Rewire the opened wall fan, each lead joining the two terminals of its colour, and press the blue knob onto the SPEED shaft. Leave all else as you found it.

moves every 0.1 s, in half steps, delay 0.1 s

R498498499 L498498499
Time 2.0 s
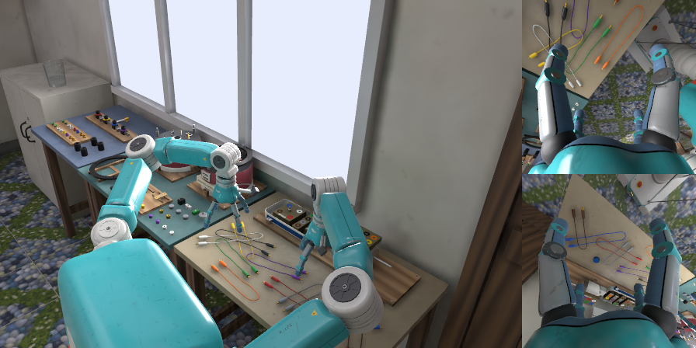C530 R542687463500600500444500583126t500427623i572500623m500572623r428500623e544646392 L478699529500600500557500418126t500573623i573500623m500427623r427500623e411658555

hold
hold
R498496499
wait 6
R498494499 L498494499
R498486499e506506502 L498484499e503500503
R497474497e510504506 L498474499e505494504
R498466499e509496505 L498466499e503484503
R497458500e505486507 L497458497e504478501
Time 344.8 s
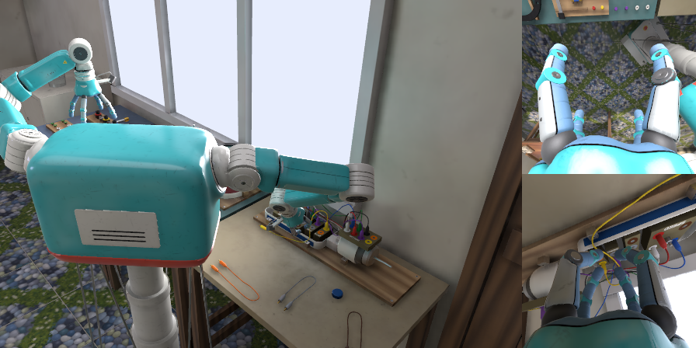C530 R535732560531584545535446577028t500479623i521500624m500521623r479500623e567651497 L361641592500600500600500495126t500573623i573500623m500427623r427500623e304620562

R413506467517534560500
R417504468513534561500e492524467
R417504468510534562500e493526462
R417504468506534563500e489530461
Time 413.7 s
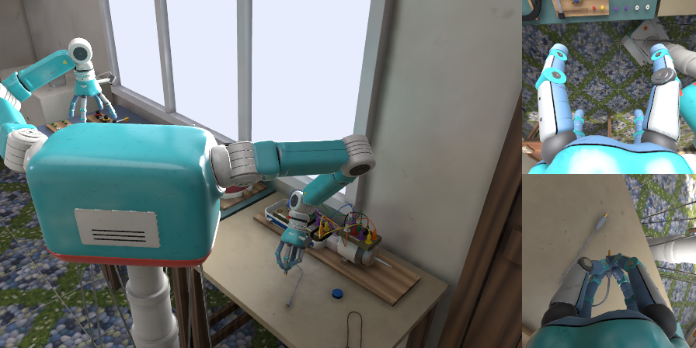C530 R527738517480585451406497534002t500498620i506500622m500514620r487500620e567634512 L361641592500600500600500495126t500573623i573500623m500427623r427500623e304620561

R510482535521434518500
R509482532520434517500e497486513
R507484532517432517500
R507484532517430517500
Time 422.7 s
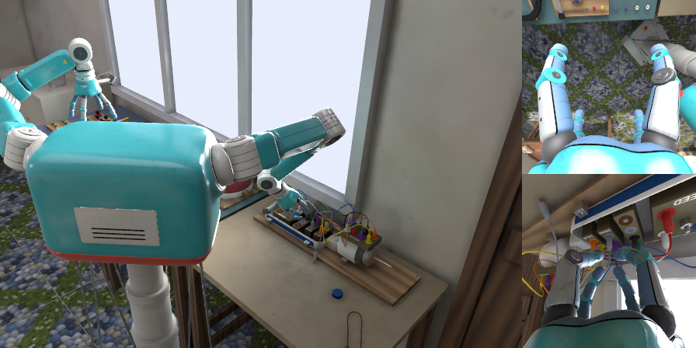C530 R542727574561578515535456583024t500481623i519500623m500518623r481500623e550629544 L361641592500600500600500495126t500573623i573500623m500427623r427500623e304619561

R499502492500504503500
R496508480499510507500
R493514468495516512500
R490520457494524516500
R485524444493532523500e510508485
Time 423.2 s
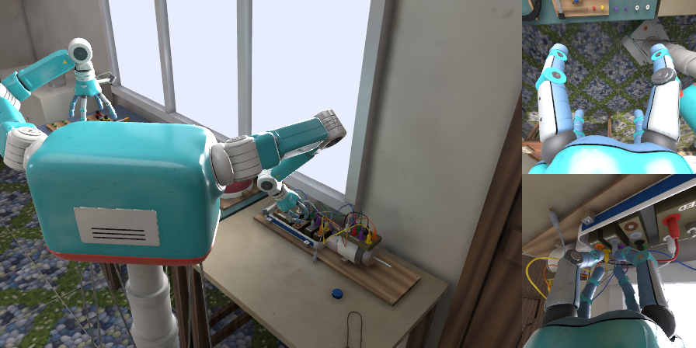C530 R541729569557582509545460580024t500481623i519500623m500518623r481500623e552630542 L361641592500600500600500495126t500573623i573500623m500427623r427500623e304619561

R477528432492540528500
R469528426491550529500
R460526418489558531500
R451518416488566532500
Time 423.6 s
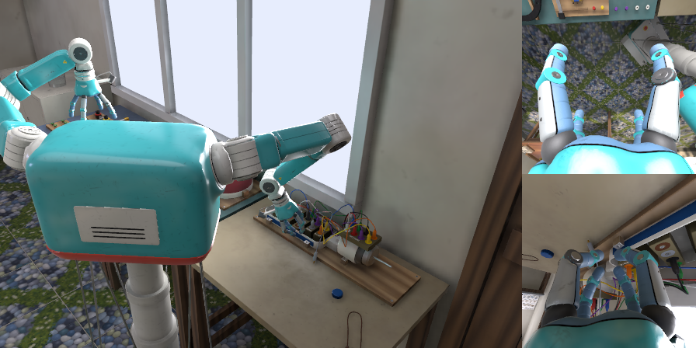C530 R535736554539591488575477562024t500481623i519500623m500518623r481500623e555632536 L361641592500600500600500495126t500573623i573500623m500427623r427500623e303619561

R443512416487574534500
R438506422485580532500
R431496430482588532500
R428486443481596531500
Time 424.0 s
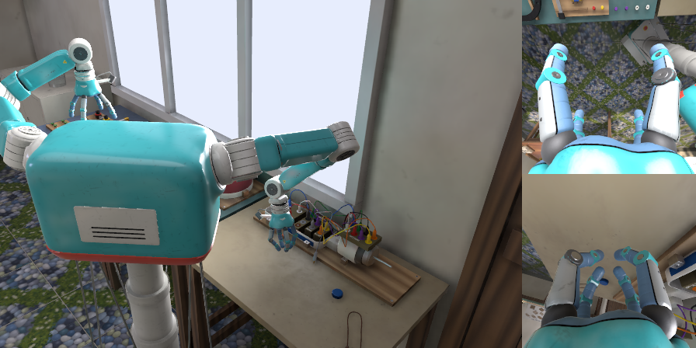C530 R521739536503594466599502512024t500481623i519500623m500518623r481500623e561634527 L361641592500600500600500495126t500573623i573500623m500427623r427500623e303619561

R428478458479602527500
R432470475475606523500
R441464491472610520500
R455462509470614519500
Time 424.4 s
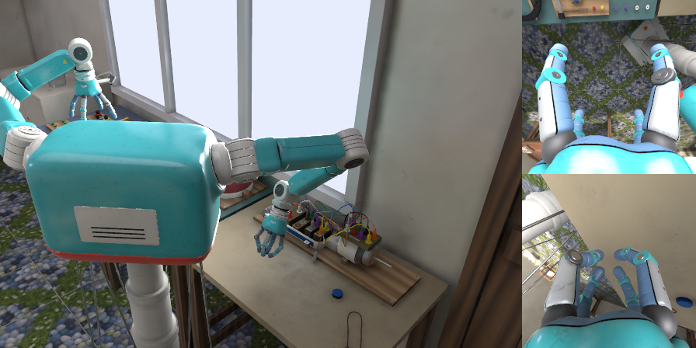C530 R505734529458585468578515439024t500481623i519500623m500518623r481500623e565633516 L361641592500600500600500495126t500573623i573500623m500427623r427500623e303619561

R471462528467616517500
R482462548466618515500
R496466563467620514500
R516470567465620512500
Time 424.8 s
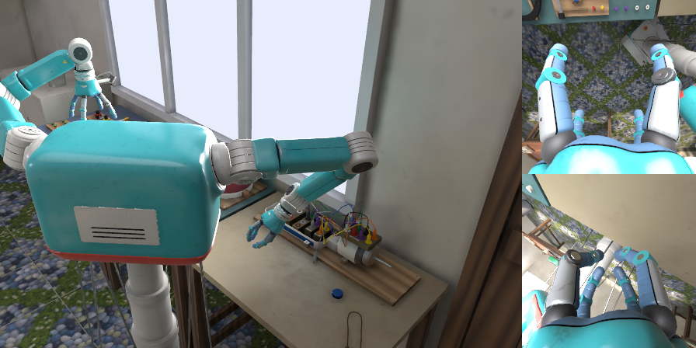C530 R499726538433574499501500400024t500481623i519500623m500518623r481500623e568630506 L361641592500600500600500495126t500573623i573500623m500427623r427500623e303619561

R537476564464618514500
R555482556463616513500
R568490540462612510500
R577496530464608508500
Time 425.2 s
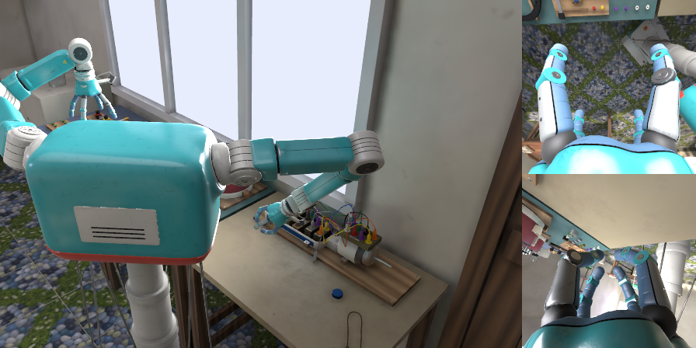C530 R508722551442573536426473438024t500481623i519500623m500518623r481500623e569625498 L361641592500600500600500495126t500573623i573500623m500427623r427500623e303619561

R583500514467602508500
R584502498467598508500
R580504484468590507500
R575504475470584504500
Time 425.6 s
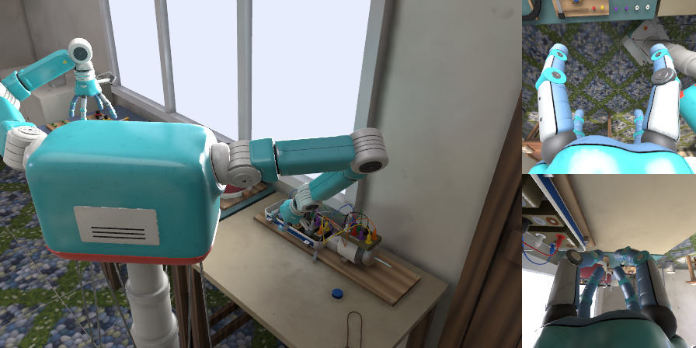C530 R527723554472582550409461512024t500481623i519500623m500518623r481500623e569620493 L361641592500600500600500495126t500573623i573500623m500427623r427500623e303619561

R568504467473576501500
R561502463476568500500
R551500459479560500500
R541498459480550499500
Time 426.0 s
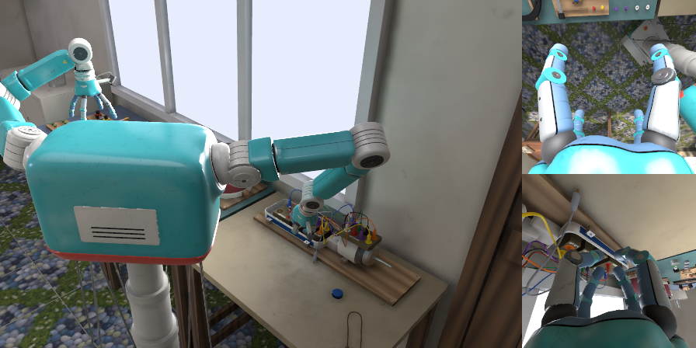C530 R542724546496591542431468564024t500481623i519500623m500518623r481500623e568616490 L361641592500600500600500495126t500573623i573500623m500427623r427500623e303619561

R533498462483542498500
R526498470489534498500
R518498476491526498500
R512498484493516499500
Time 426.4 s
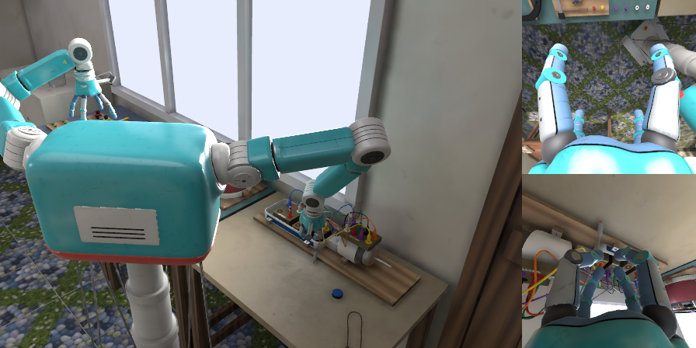C530 R549724539508595531453477585024t500481623i519500623m500518623r481500623e568613489 L361641592500600500600500495126t500573623i573500623m500427623r427500623e303619561

R505496491
R503496497498502499500
hold
hold
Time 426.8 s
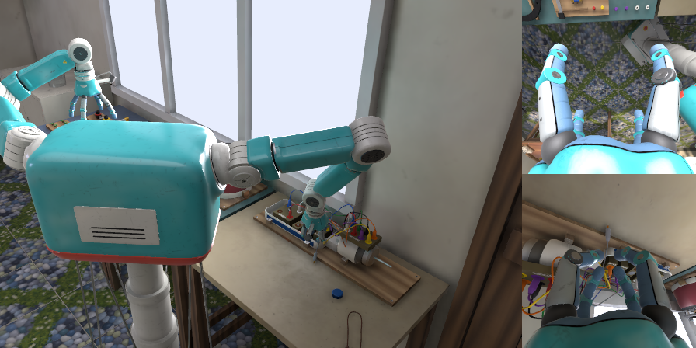C530 R550724537511596528457479588024t500481623i519500623m500518623r481500623e568613489 L361641592500600500600500495126t500573623i573500623m500427623r427500623e303619561

hold
R497494495
R495496490
R493536483
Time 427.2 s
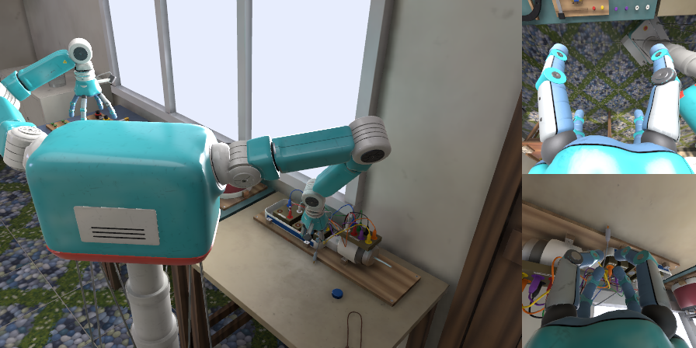C530 R549723536511595528457479588024t500481623i519500623m500518623r481500623e568612489 L361641592500600500600500495126t500573623i573500623m500427623r427500623e303619561

R493584481502500501500
R498606493
R503600508t500497500i503500500m500503500r497500500
R504570517
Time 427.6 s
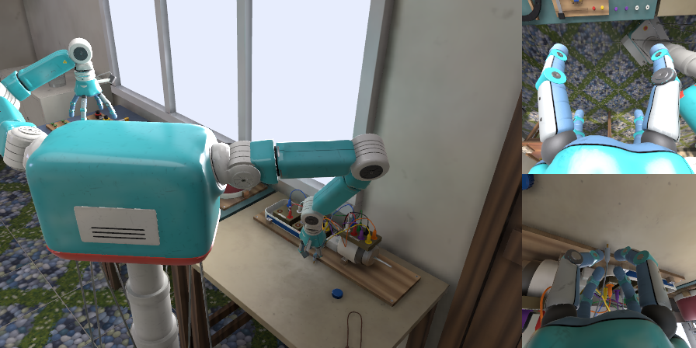C530 R549743535510595528457478588025t500481623i519500623m500519623r481500623e570631493 L361641592500600500600500495126t500573623i573500623m500427623r427500623e303619561

R503540515
R502516510i501500500
hold
R501498498
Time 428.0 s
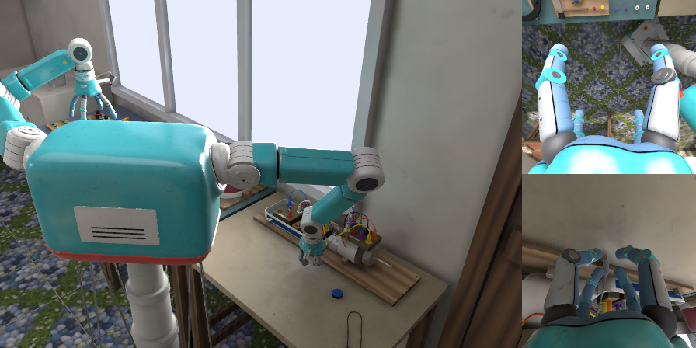C530 R549749538510595528457478588029t500478623i522500623m500521623r478500623e569636494 L361641592500600500600500495126t500573623i573500623m500427623r427500623e303619561

hold
hold
R505500507496502502500
R510504516492506503500
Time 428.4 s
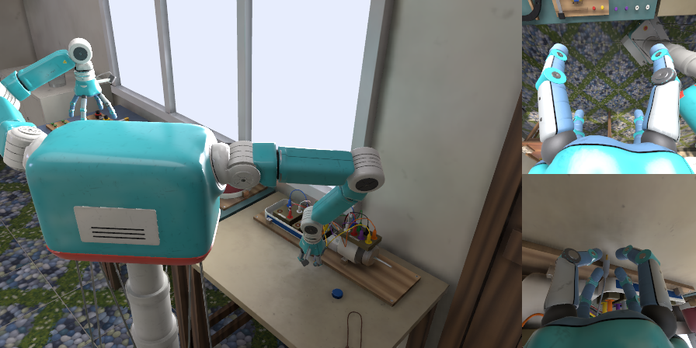C530 R550749538510596527458479588030t500478623i522500623m500521623r478500623e569636495 L361641592500600500600500495126t500573623i573500623m500427623r427500623e303619561

R513510527489510504500
R515512532488512505500
R513510527492508503500
R507506517
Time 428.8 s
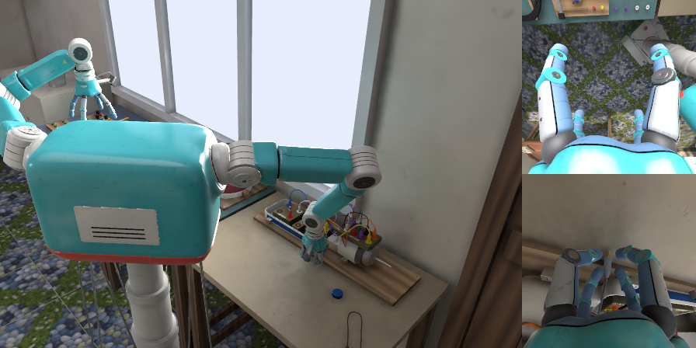C530 R553752544508598519465485592030t500478623i522500623m500521623r478500623e569638501 L361641592500600500600500495126t500573623i573500623m500427623r427500623e303619561

R503502505
hold
hold
Rt500504500i495500500m500495500r504500500
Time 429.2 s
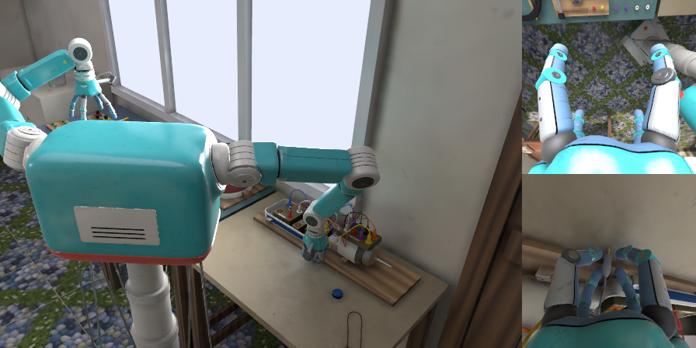C530 R553752545509598519465485592030t500478623i522500623m500521623r478500623e568639501 L361641592500600500600500495126t500573623i573500623m500427623r427500623e303619561

Rt500505500m500494500
Ri495500500r505500500
Rt500505500i494500500m500494500r505500500
Rt500505500i494500500m500494500r505500500
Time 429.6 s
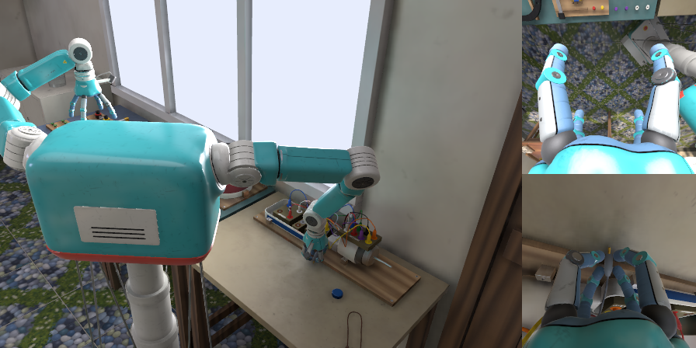C530 R553752545509598519465485592019t500483623i516500623m500516624r483500623e568639501 L361641592500600500600500495126t500573623i573500623m500427623r427500623e303619561

Rt500505500i494500500m500494500r505500500
Rt500505500i494500500m500499499r501500500
Rt500505500i494500499r500500499
Rt500506497i490500495m500488494r511500495
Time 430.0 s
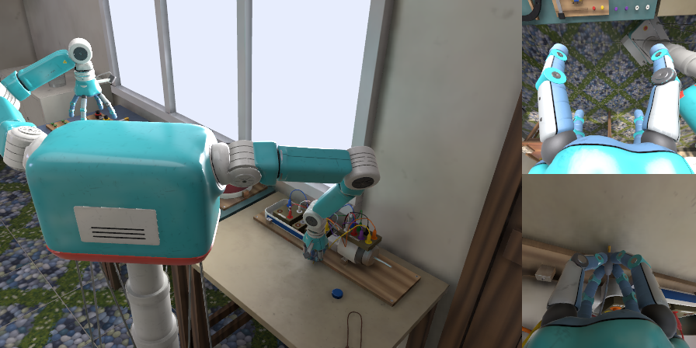C530 R553752545509598519465485592012t500488624i511500624m500514624r484500624e568639501 L361641592500600500600500495126t500573623i573500623m500427623r427500623e303619561

Rt500518489i473500481m500470481r529500482
Rt500524482i465500470m500462470r537500472
Rt500524481i465500468m500462468r537500470
Rt500526479i464500464m500460463r539500466
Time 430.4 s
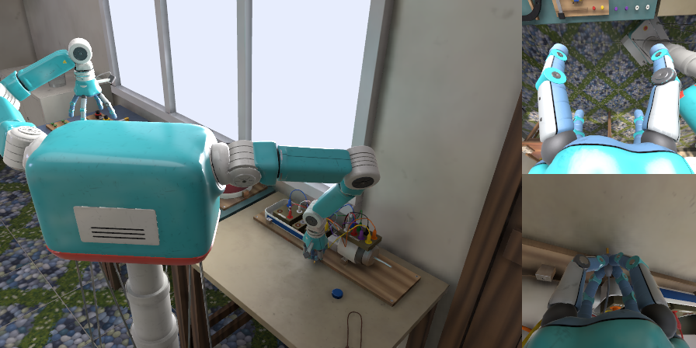C530 R553752545508598519465485592004t500493621i507500622m500511623r486500623e568639501 L361641592500600500600500495126t500573623i573500623m500427623r427500623e303619561

Rt500526477i463500460m500458457r541500460
Rt500527476i463500458m500457455r542500458
hold
hold
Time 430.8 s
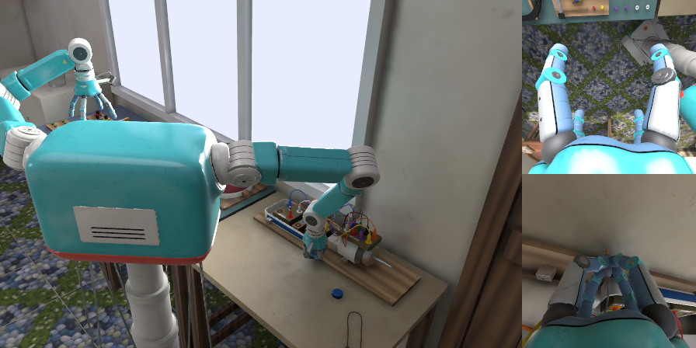C530 R553752545508598519465485592004t500493621i506500621m500511623r487500622e568639501 L361641592500600500600500495126t500573623i573500623m500427623r427500623e303619561

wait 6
R502486501
R499468504501502498500
R489444522504514493500t500524479i465500463m500459459r541500462
R475430542508528488500t500520485i470500473m500464469r536500472
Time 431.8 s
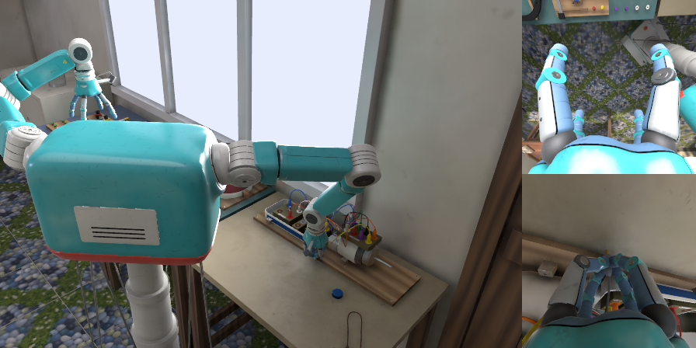C530 R553748546510598519466485593003t500494620i505500621m500510623r486500622e569635501 L361641592500600500600500495126t500573623i573500623m500427623r427500623e303619561

R463436561513540482500t500518486i471500474m500465471r534500473
R457450574518550479500i471500475
R456464578522554477500r535500473
R458472580527554475500
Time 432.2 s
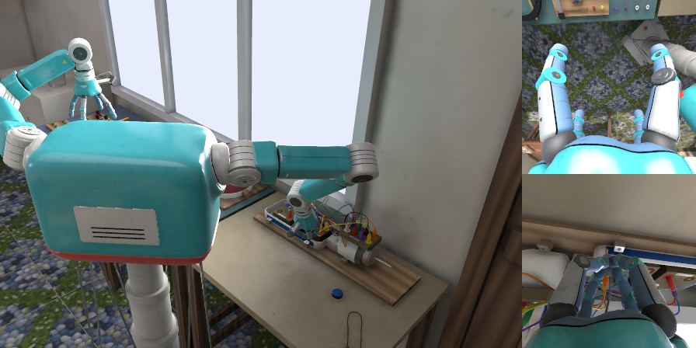C530 R545736560529593524494477597003t500494620i506500621m500511623r486500623e567641508 L361641592500600500600500495126t500573623i573500623m500427623r427500623e303619561

R456476581529554475500t500520485i470500472m500463468r536500471e459578578
R461480582530550478500e449572580
R486498575526538483500e453558560
R513516559520526489500e466542536
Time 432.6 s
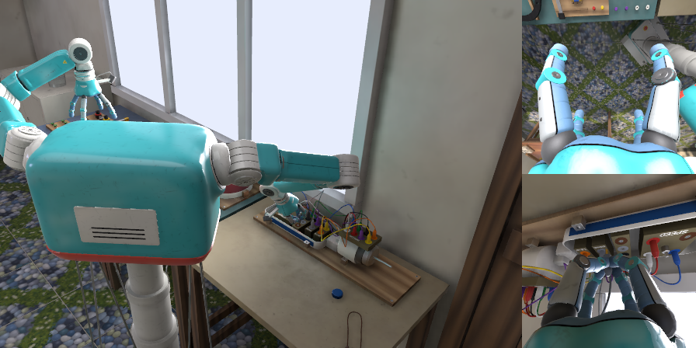C530 R537731577553581526523456587003t500494620i506500621m500511623r486500623e557656523 L361641592500600500600500495126t500573623i573500623m500427623r427500623e303619561

R527520536512514492500
R524516518
R513508506
hold
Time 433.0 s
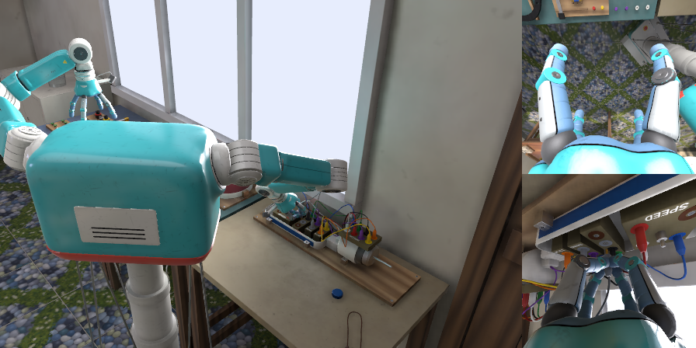C530 R542736585559576527529449581003t500494620i506500621m500511623r486500623e555660526 L361641592500600500600500495126t500573623i573500623m500427623r427500623e303619561

hold
hold
hold
hold
R504498498498502511500
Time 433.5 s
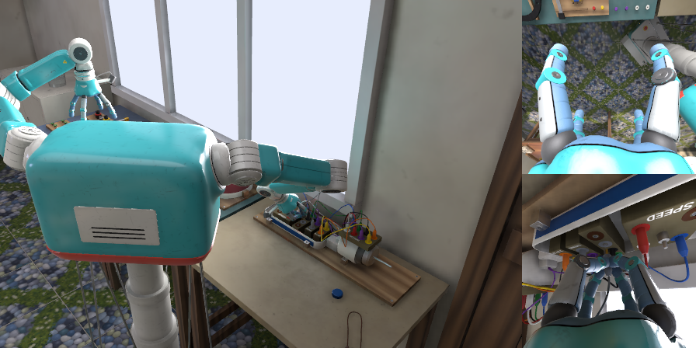C530 R542736585559576527528449581003t500494620i506500621m500511623r486500623e555660526 L361641592500600500600500495126t500573623i573500623m500427623r427500623e303619561

R506500500494504522500
R506500500493504523500
R504498498494502519500
R501496498496502510500
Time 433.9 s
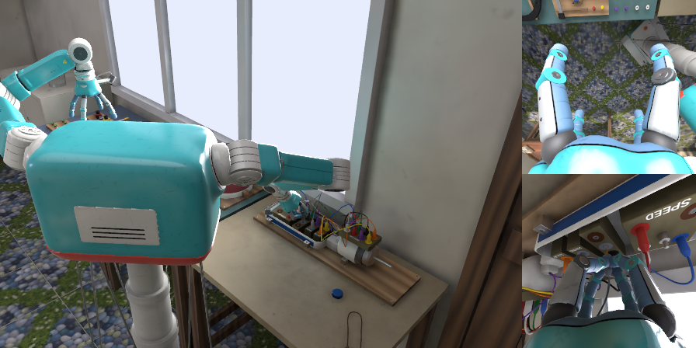C530 R543736585549584523537456582003t500494620i506500621m500511623r486500623e557656523 L361641592500600500600500495126t500573623i573500623m500427623r427500623e303619561

R500498500
R500500500
R501502498
R500506497
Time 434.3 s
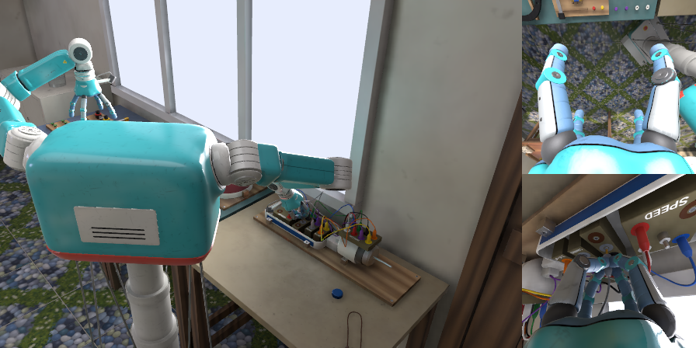C530 R543737585547586521539458582003t500494620i506500621m500511623r486500623e557656523 L361641592500600500600500495126t500573623i573500623m500427623r427500623e303619561

R500508497
R498508499
R498508499
Rt500522481i467500467m500461462r539500465
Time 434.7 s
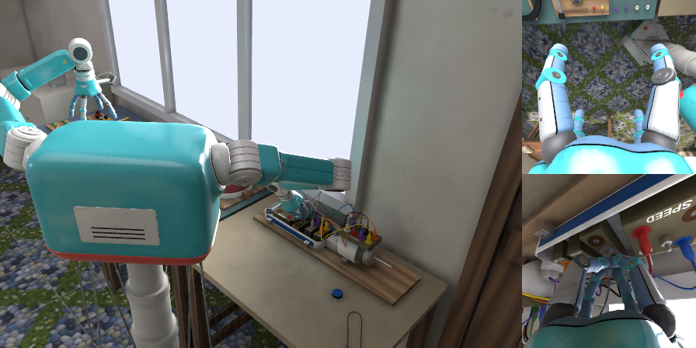C530 R543738585547585522538458582003t500494620i505500621m500511623r486500623e557657523 L361641592500600500600500495126t500573623i573500623m500427623r427500623e303619561

Rt500525478i465500462m500458457r542500460
Rt500526477i464500459m500458454r543500458
hold
hold
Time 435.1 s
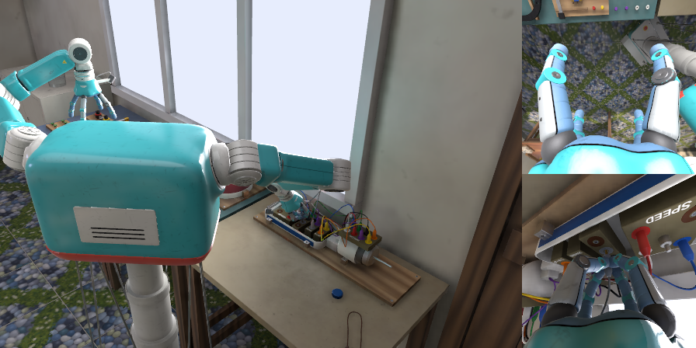C530 R543738585547585522538458582003t500494620i505500621m500510623r487500622e557658523 L361641592500600500600500495126t500573623i573500623m500427623r427500623e303619561

R498506496
hold
R497506495
hold
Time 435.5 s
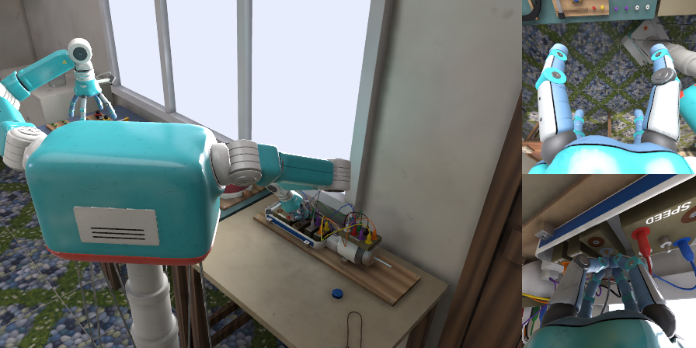C530 R543738585547585522538458582003t500494620i505500621m500510623r487500622e557658523 L361641592500600500600500495126t500573623i573500623m500427623r427500623e303619561

R501506498
R507506501
hold
R506506500499500502500
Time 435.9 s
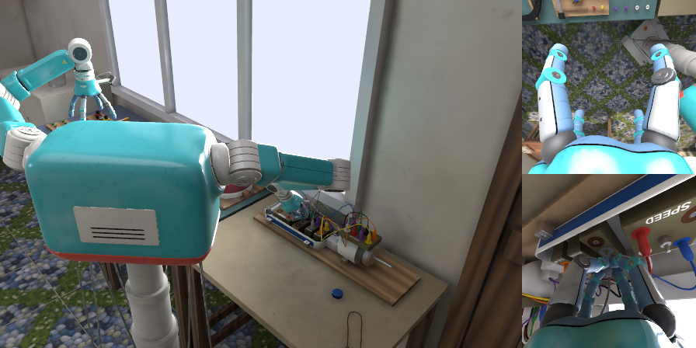C530 R543738585547586522538458582003t500494620i505500621m500510623r486500623e557657523 L361641592500600500600500495126t500573623i573500623m500427623r427500623e303619561

R504506498
R500506497
hold
hold
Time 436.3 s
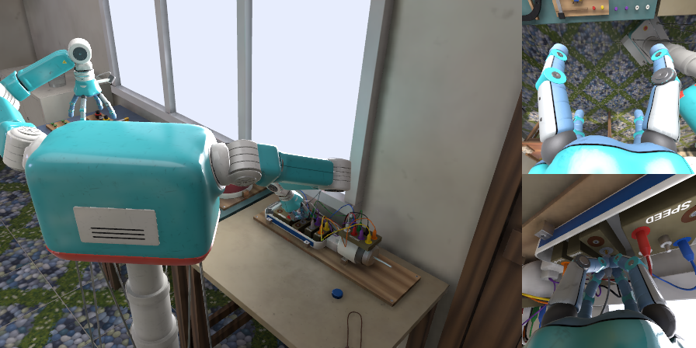C530 R543738585547586521539458582003t500494620i505500621m500510623r486500623e557657523 L361641592500600500600500495126t500573623i573500623m500427623r427500623e303619561

hold
R501500496
R501492496500500500500
R503492497503504500500
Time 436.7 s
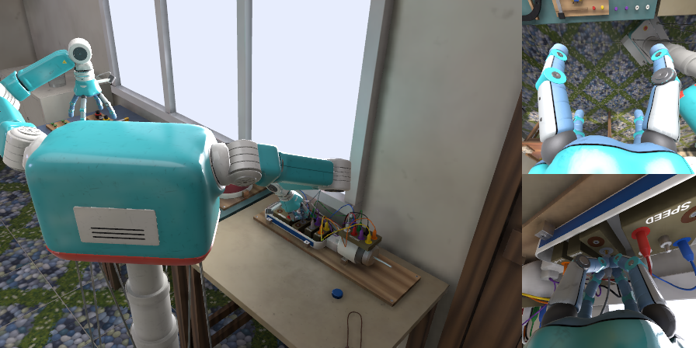C530 R543738585547586521539458582003t500494620i505500621m500510623r486500623e557657523 L361641592500600500600500495126t500573623i573500623m500427623r427500623e303619561

R503492500506506500500
hold
hold
R501498498
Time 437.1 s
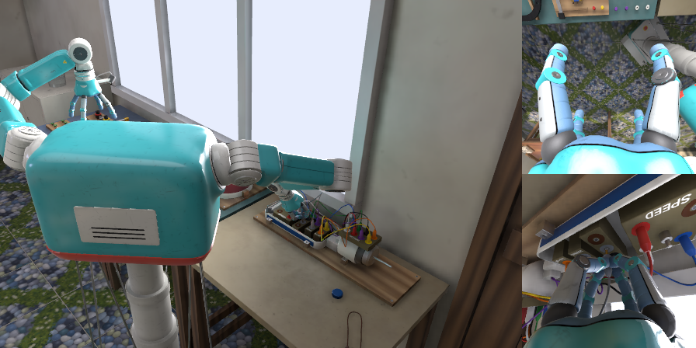C530 R544737585547585522541457580003t500494620i505500621m500510623r486500623e557657523 L361641592500600500600500495126t500573623i573500623m500427623r427500623e303619561

R501500498
R501504498
R500506500
R498508499
R498508499
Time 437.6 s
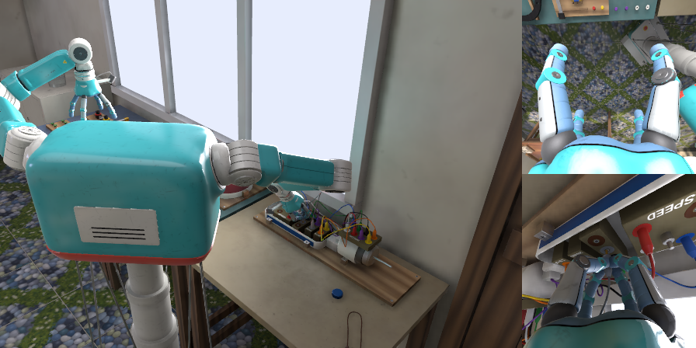C530 R544738585548585522541456580003t500494620i505500621m500510623r486500623e557658523 L361641592500600500600500495126t500573623i573500623m500427623r427500623e303619561

hold
hold
R500504497
hold
R500504497499502502500
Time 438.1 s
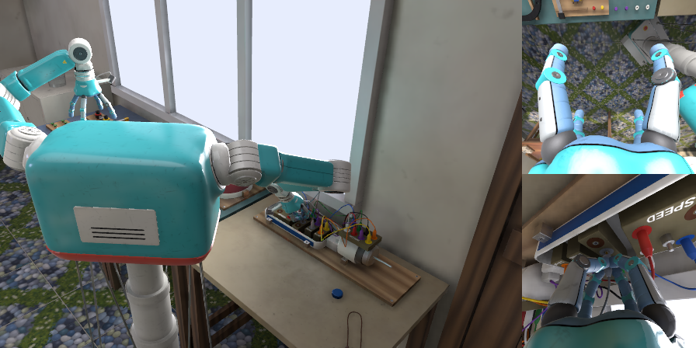C530 R544739585548585522540456580003t500494620i505500621m500510623r486500623e557658523 L361641592500600500600500495126t500573623i573500623m500427623r427500623e303619561

hold
hold
R500502497499498502500
R500500497497496503500
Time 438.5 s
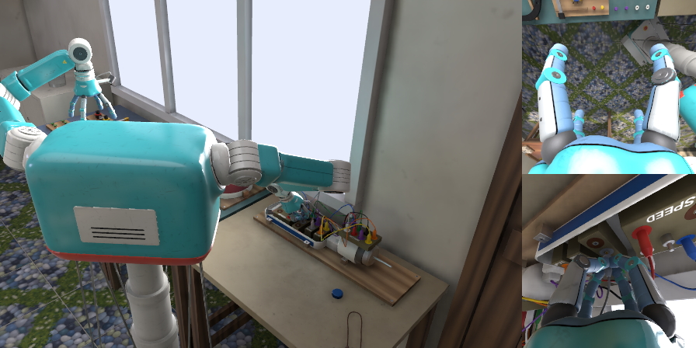C530 R544739585548585522541456580003t500494620i505500621m500510623r486500623e557658523 L361641592500600500600500495126t500573623i573500623m500427623r427500623e303619561

R501506498
R500512497
R500516497499500502500
R500520497
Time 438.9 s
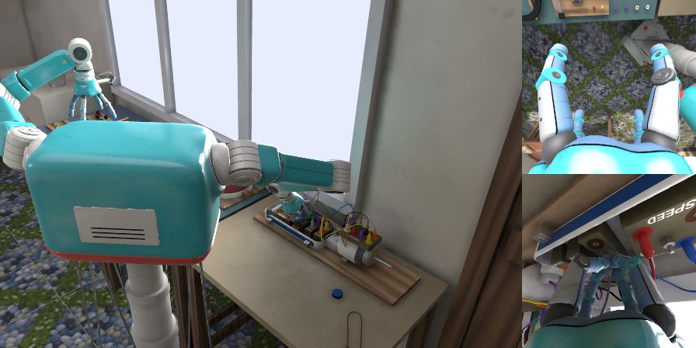C530 R544740585547586522540457581003t500494620i505500621m500510623r486500622e557659523 L361641592500600500600500495126t500573623i573500623m500427623r427500623e303619561

R500524497
R501528496
R501524496i464500460
R501526496
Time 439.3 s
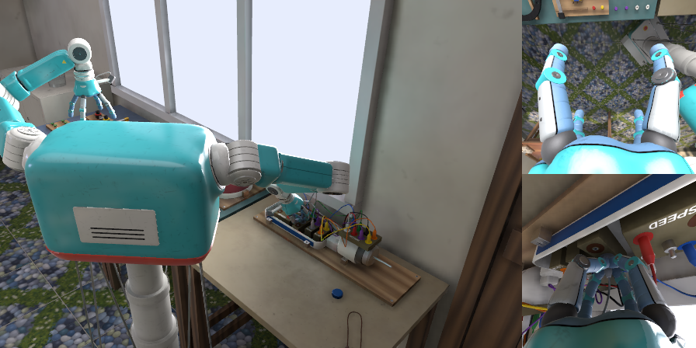C530 R544741585547585522540457581002t500494620i505500620m500510623r486500623e556660523 L361641591501600500600499495126t500573623i573500623m500427623r427500623e303619561

hold
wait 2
R501514496
R501502496
R501498496
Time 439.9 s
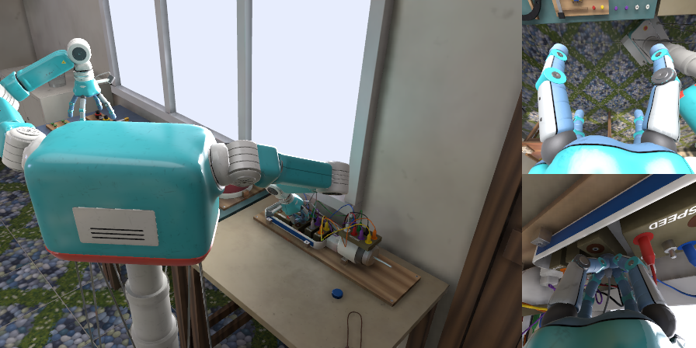C530 R544741585547586522540457581002t500494620i505500620m500510623r486500623e556659523 L361641592500600500600500495126t500573623i573500623m500427623r427500623e303619561

R501494496
hold
Rt500520485i470500472m500464469r536500471
R500496497t500507496i488500493m500485492r515500493
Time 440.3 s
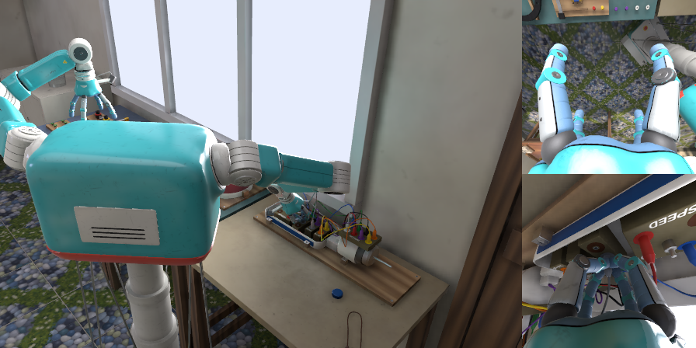C530 R544741585546586521541458581002t500494619i505500621m500510623r486500623e557659523 L361641592500600500600500495126t500573623i573500623m500427623r427500623e303619561

R500498497t500499500i501500500m500501500r499500500
Rt500498500i502500500m500502500r498500500
Rt500497499i503500499m500502499r498500499
Rt500497499i503500499m500503499r497500499
